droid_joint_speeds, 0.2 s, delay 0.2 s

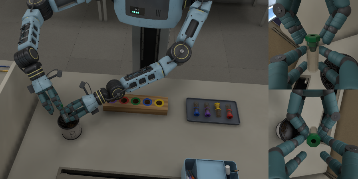R joints 73 60 -76 80 108 -54 -22, 615 -275 184, 41 52 -75, 70 34 63, 33, tips 19 -24 131, 19 25 131, -19 22 131, -19 -22 131. L joints 58 -8 -78 48 36 -3 70, 620 -234 155, 58 -79 -22, -70 -33 -63, 17, tips 19 15 130, 19 -18 132, -19 -17 132, -19 16 131. Torso joints 668. Base. Camera 1200 158 1052, -64 -13 -75, -20 98 0

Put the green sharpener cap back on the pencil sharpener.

[0.01, 0.01, 0.01, 0.00, 0.00, -0.03, 0.00, 0.71, 0.000, 0.000, 0.000, 0.000, 0.000, 0.000, 0.000, 0.000, 0.000, 0.000, 0.000, 0.000, 0.01, 0.00, -0.01, -0.01, 0.01, 0.01, 0.01, 0.98, 0.000, 0.000, 0.000, 0.000, 0.000, 0.000, 0.000, 0.000, 0.000, 0.000, 0.000, 0.000, 0.000, 0.000, 0.000, 0.00]
